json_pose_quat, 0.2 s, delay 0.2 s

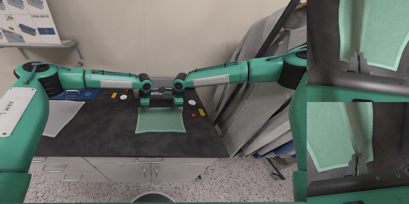R 620 -141 64, 10 0 -100, 100 -1 10, 4. L 613 45 63, 8 0 -100, -100 1 -8, 4. Base. Head 0 41. Camera 141 -1 539, 75 0 -66, 0 -100 0
{"right": {"position": [0.620, -0.141, 0.064], "rotation": [0.032, 0.708, 0.705, 0.035], "gripper": 0.004}, "left": {"position": [0.613, 0.045, 0.063], "rotation": [0.028, -0.703, 0.710, -0.026], "gripper": 0.004}, "base": [0.000, 0.000, 0.000], "head": [-0.003, 0.719]}

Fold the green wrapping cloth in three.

{"right": {"position": [0.591, -0.141, 0.078], "rotation": [0.065, 0.706, 0.702, 0.069], "gripper": 0.000}, "left": {"position": [0.584, 0.045, 0.078], "rotation": [0.063, -0.701, 0.707, -0.061], "gripper": 0.000}}
